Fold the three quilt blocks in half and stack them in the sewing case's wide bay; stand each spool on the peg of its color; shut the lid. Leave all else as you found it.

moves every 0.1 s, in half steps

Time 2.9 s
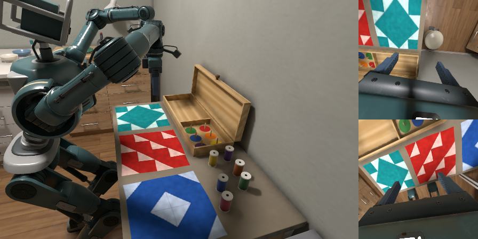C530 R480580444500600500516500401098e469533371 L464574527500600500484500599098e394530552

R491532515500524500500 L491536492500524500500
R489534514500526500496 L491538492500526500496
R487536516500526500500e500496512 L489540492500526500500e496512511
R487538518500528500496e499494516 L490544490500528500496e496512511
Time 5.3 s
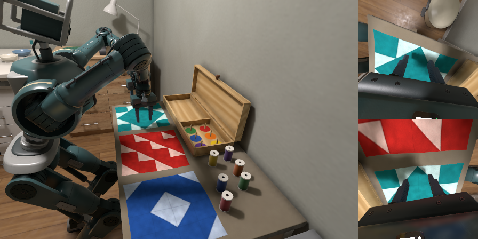C530 R465630467500600499409499458050e470536404 L450629515500600500591500542050e398553564

R492522509500516500500 L495524495500516500500
R494518509500514500500 L495520495498512500500
R497510506 L496512497500508500500e501516506
Le501512504
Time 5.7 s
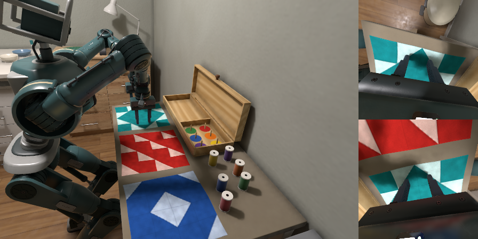C530 R464634469500600500405500468046e470537407 L449634514500600500595500532046e399556565

hold
hold
R500502500 L502502500
R500504500 L502506500
R502508500 L502510500
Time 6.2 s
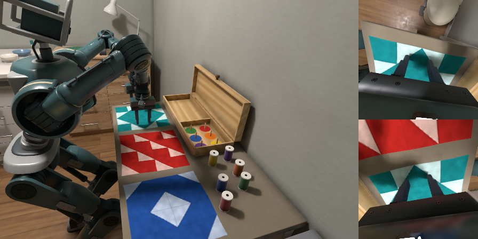C530 R464634469500600500405500468046e470537407 L449635514500600500595500531046e400557565

R502508500 L500510500
R502508500 L500508500
R502506500 L500506500
L500504500
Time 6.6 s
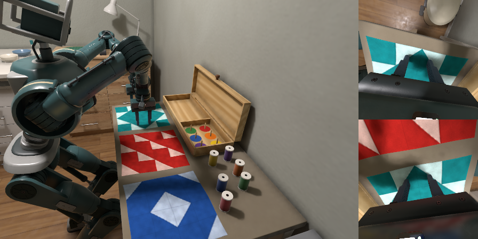C530 R464636469499600500405500468046e470538408 L449637514500600500595500531046e400557565

L500502500
R500500500
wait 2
R500504500 L500504500
R500506500 L500506500
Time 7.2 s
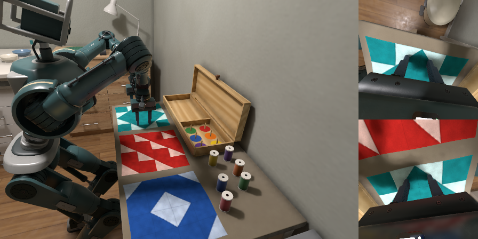C530 R464637469500600500405500468046e470538408 L449637514500600500595500531046e401558565

hold
hold
hold
R500502500 L500504500
R500504500 L500508500
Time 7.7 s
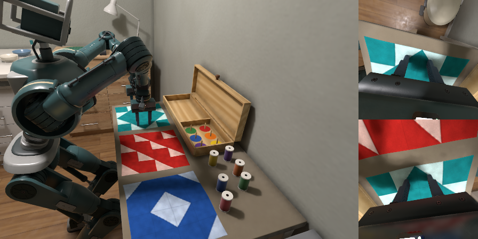C530 R464637469500600500405500468046e470538408 L449638514500600500595500531046e401558565

R500506500 L500510500
R500508500 L500512500
hold
hold
R500506500500500500494 L500508500498500500494
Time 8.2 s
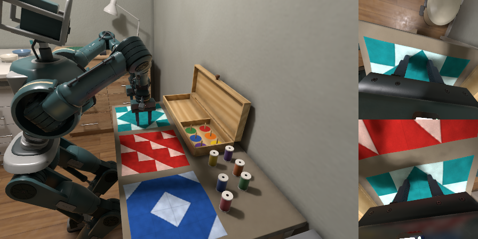C530 R464637469500600500405500468046e470538409 L449638514500600500595500531046e401558565

R500506500500500500490 L500506500498500500490
hold
hold
hold
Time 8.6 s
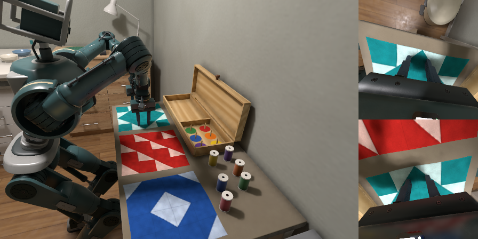C530 R464637469500600500405500468037e470538409 L449638514500600500595500531037e401558565

R502504500500502500493 L500506500500500500493
hold
hold
hold
hold
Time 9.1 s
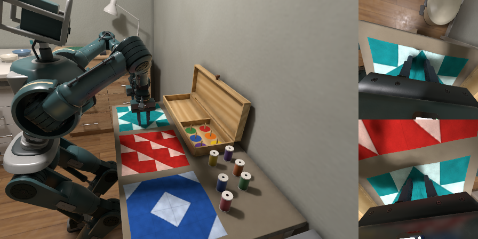C530 R464637469500600500405500469030e470538409 L449638514500600500595500531030e401558565

hold
R500500500 L500500500
hold
hold
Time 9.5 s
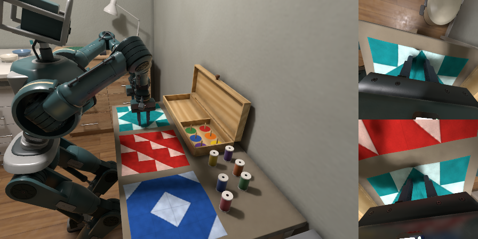C530 R464637469500600500405500469030e470538409 L449638514500600500595500531030e401558565

hold
hold
R500504500 L502504500
R500508500500500500495 L502506502500500500494
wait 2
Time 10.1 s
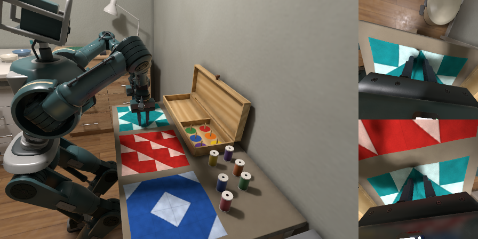C530 R464637469500600500405500469026e470538409 L449638514500600500595500531024e401558565

hold
R502508500500498500493 L500508502500500500495
hold
R502508500500500500495 L502508500500498500494
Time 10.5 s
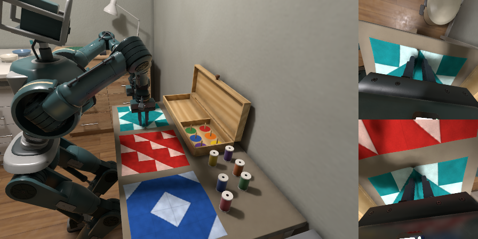C530 R464637469500600500405500468020e470538409 L449638514500600500595500531020e400559566

hold
R502508500500500500492 L502508502500500500492
R502508500500500500492 L502508502500500500492
hold
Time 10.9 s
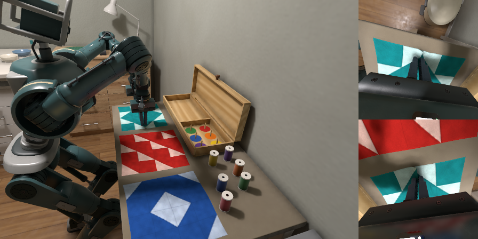C530 R464637469500600500405500468006e470538409 L449638514500600500595500532006e401559565

hold
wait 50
R502498500 L504498503
R502488500 L504488503
R500476500500500500495 L502476500500502500495
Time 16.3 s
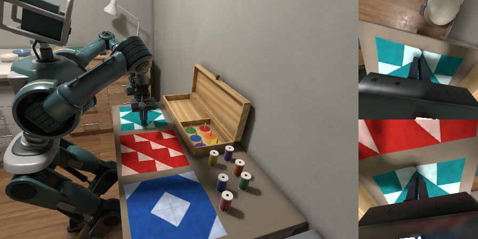C530 R465635469500600500405500468005e470538408 L450636514500600500595500532003e400558566

R500468500 L498468500
R500464500 L500464500500500500500
R500462500 L500462500
R500458500 L500458500
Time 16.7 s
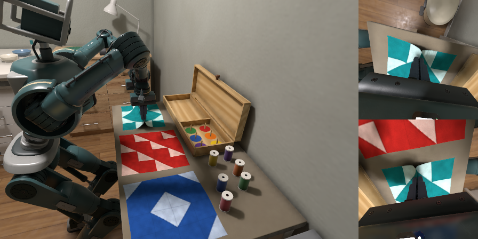C530 R464627469500600500405500468002e469535405 L449628514500600500595500531002e398556566

R500456500 L500456500
R502456500 L500456500e489476496
R502454500 L500454500e491476494
R500454500 L500454500
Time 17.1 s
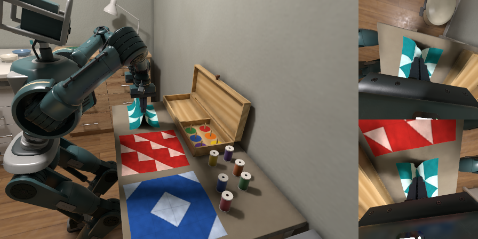C530 R465617469500600500405500468002e467531401 L449618514500600500595500531002e396552565

R500456500 L500456500
R500460500 L500458500
R502460500 L502460500
R508460501500500498500 L508462501503500496500
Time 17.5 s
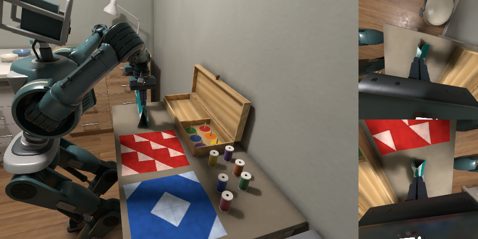C530 R465608469500600500405500468002e466528399 L450609514500600500595500531002e394549564

R514462502501500494500e483482493 L514462502503500494500
R520462504502500490500 L520462504503500492500
R524462502502500490500 L524462502504500491500e499480492
R528462503504500491500 L526464503504500489500e499480492
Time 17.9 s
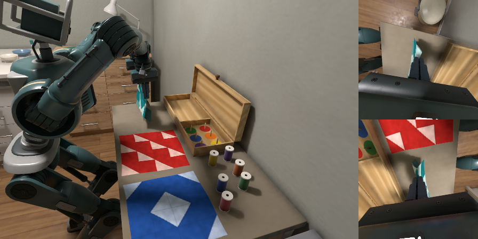C530 R469600470506600502405507468002e463525397 L454601515507600503595493531002e394546563

R526466503504500489500 L526466503504500489500e499484492
R522472502504500489500 L522470504502500490500
R518478503503502492500 L516476503501500492500
R512486502501502496500 L510488500
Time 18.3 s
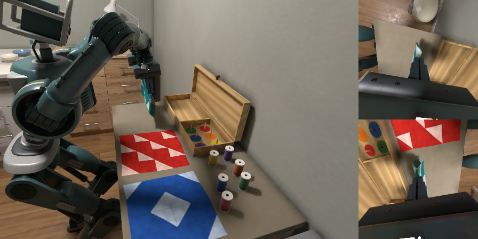C530 R473595470512599504406513469002e461523395 L458595515513599504594487531002e394543562

hold
hold
L500500500
hold
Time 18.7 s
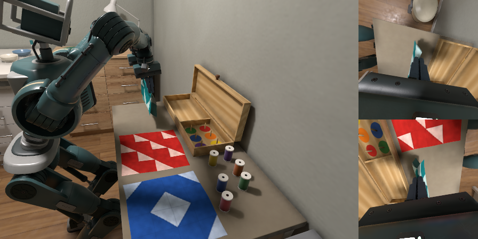C530 R474594470513599504406514469002e460522395 L459595515513599504594486531002e394543561

hold
hold
hold
hold
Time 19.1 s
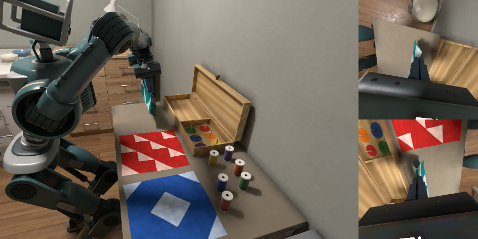C530 R474594470513599504406514469002e460522395 L459595515513599504594486531002e394543561

hold
hold
hold
hold
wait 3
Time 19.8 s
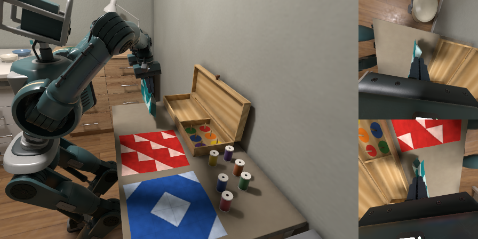C530 R474594470513599504406514469002e460523395 L459595515513599504594486531002e394543561

R511500504503500496500 L511500504501500496500
R523500506503500494500 L525500509503500492500
R535500510503500492500 L535500510504500491500
R541500511504500489500 L541500511504500491500
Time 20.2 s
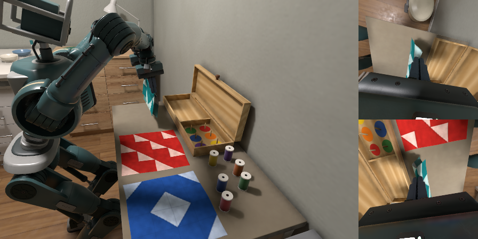C530 R478594472516598506406517469002e461523396 L463595517517598506593482531002e396543561

R547500512504498487500 L547500512504500489500
R550502513504498487500 L550500513504500487500e513496494
R554502516505500485500 L552500515505500485500e514496492
R556500516505500485500 L556500516505500485500e515500495
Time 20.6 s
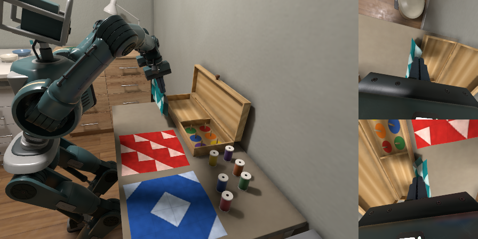C530 R489594474526596509409528470002e462524397 L474595520526596509591472530002e399543559

R558498518505500485500 L558500516505500485500e519502493
R560500517505500485500 L560500517505500485500e519502493
R558500516505500485500 L558500516505500485500e519502493
R556500516505500485500 L558500516505500485500e519504493
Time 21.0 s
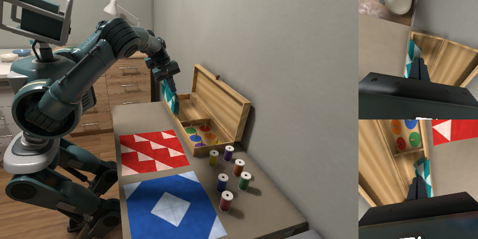C530 R501594478536592512412538471002e463526401 L486595523536592512588462529002e404543558

R554500516505500485500 L556500516505500485500e519504493
R552502515504500487500 L552500515505500485500e520504491
R550502515504500489500 L550500515504500487500
R548504515504500489500 L548504515504500489500
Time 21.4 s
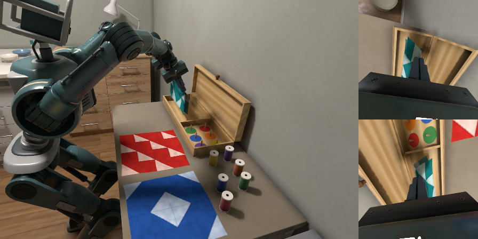C530 R513594481545588515417548472002e465529404 L498595527546588515583452527002e408544556

R548506515504500489500 L549508513502500490500
R546508514504500491500 L547508512502500490500
R546510514504500491500 L546508514504500491500
R545510512502500490500 L544508514504500491500
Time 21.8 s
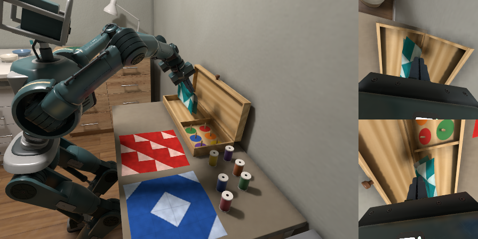C530 R523596485551584517420554474002e467533407 L508597530551584517580446526002e413547554

R541510511502500490500 L542510514504500491500e518504489
R536510513503500492500e514526511 L537510511501500492500
R531512510503500494500e517528507 L529512509501500494500
R525514509503500496500e511522508 L525514507501500496500
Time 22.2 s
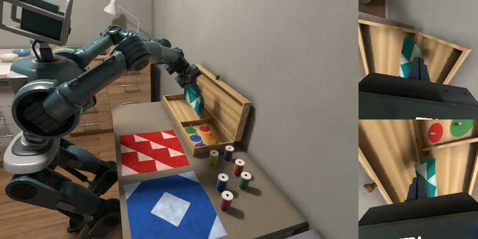C530 R530598487555581518423558474002e470539410 L515599532556581518577442526002e417548552

R519516507501500496500 L521516506503500496500
R517518505501500496500 L519516505501500496500
R517516505 L517516507501500496500
R517514505500500498500 L515516505
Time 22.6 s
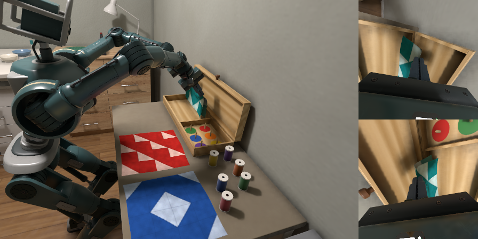C530 R535602488558580519425561475002e471542412 L520603534558579519575439525002e419551551

R513514504500500498500 L511514504
R509510504 L509510504500500498500
R506506503e506512499 L506504503
L502502500
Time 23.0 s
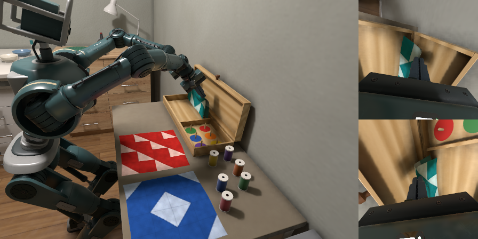C530 R537604489558579519425561475002e472545413 L522605534559579519575438525002e421552551

hold
hold
hold
hold
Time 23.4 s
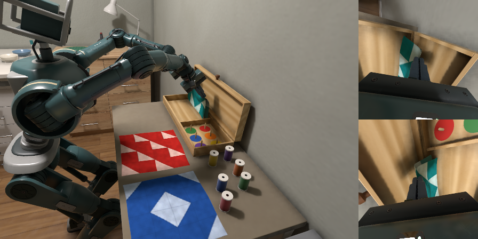C530 R537604489558579519425561475002e473546413 L522605534559579519575438525002e421552551

hold
hold
R500504500 L502504500
R502510498 L502510500
R502514498 L502514500
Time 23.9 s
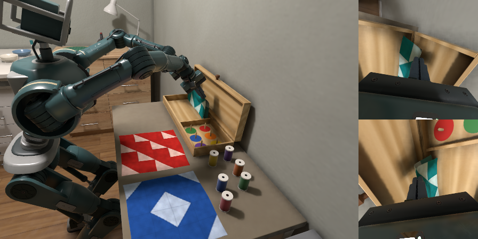C530 R538605489558579519425561475002e473546413 L523606534559579519575438525002e421552551

R502514500 L502514500
R494512499 L496510497
R487510496 L489508496
R481506493 L481508495
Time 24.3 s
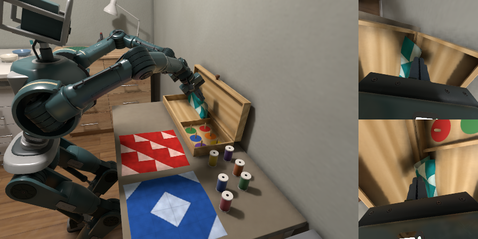C530 R536608488558579519425561475002e473546413 L521609534559579519575438525002e421553552

R479508492e503494484 L479508494
R479510492e505498483 L477510492
R479512492e505500485 L479510492
R479512494 L477512492
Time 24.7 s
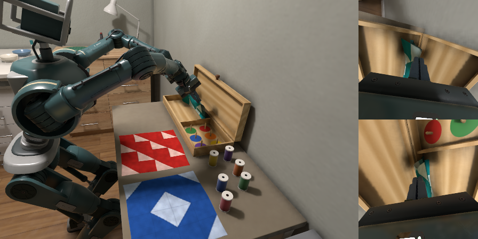C530 R531610487558579519425561475002e474545410 L516611532559579519575438525002e418553554

R479512494 L477514492
R477516492 L477518494
R475520491 L477520494e491498506
R477520492 L477522492
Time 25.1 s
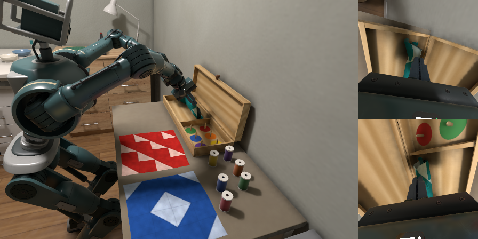C530 R526614485558579519425561475002e473544408 L511615530559579519575438525002e416553555

R481516495 L481516493
R488510498 L489510496
R496504499 L496504499
hold
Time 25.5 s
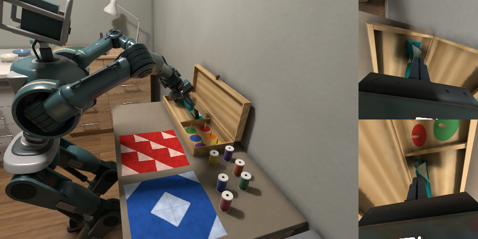C530 R524616485558579519425561475002e473543408 L509616530559579519575438525002e415554556

hold
R500490500 L500490500500500502500
R498480500500500502500 L500480500499500504500
R498470500499500504500 L498470500499500504500
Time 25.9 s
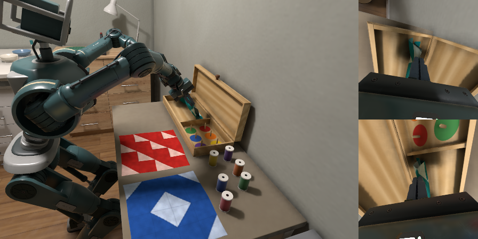C530 R524613485557580519424560475002e473542407 L509614530557580519576440525002e415553556

R498466500499500506500 L498466500499500504500
R498464498499500506500 L498462500499500506500
R498462498497500506500 L498462500497500508500
R498464500497500506500 L496464499497500506500
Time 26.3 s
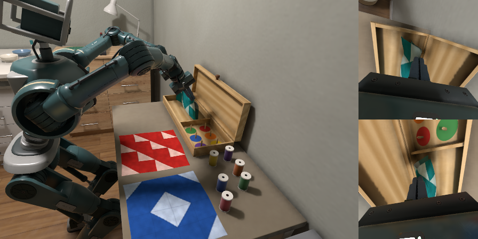C530 R524605484554582518422557474002e472540406 L509606529554583517578444526002e414550555

R494466499499500508500 L494466499499500506500
R485472495499500508500 L483472495499500508500e493480495
R473474491497500508500 L472474489499500508500
R460476487497500508500 L460476487497500508500
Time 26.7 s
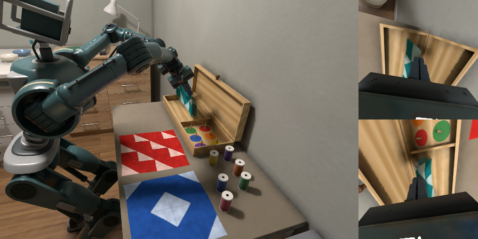C530 R519599483549586516419552473002e471538404 L504600528549586517581448527002e412546555

R452478483496500509500 L454480486496500509500
R452482483496500509500 L450484485496500509500
R454488484496500509500 L452488485498500510500
R456496486498500510500 L456496486498500510500
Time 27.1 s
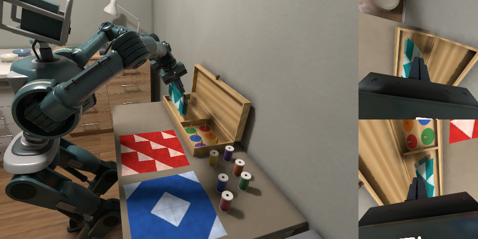C530 R510596480544589514416546472002e470534400 L495597525544589515584454528002e407545557

R458504486499500508500 L460502485497500508500e483492505
R460510487497500508500 L460510487497500508500
R460512487497502506500e491488494 L460512487499500508500
R461512489497500506500e491490494 L464514487499500506500
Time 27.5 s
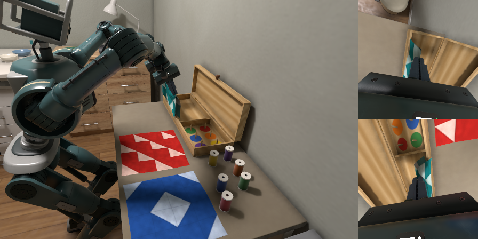C530 R500598477539591513413541471002e468531397 L485598522539591513587459528002e404544558

R465512490499500506500e495494493 L465512490497500506500
R471514491499500506500 L471514493497500506500
R477514492499500504500 L477514492
R489516496499500504500 L489516496499500504500
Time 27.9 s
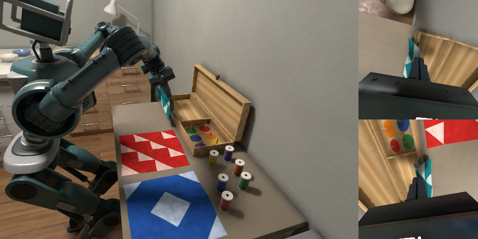C530 R494600475536593512412538471002e468530396 L479601520536593512588462529002e401545560

R500516500 L500518500
R508520503 L508520501
R508520503 L508520501
R508520501 L508518503
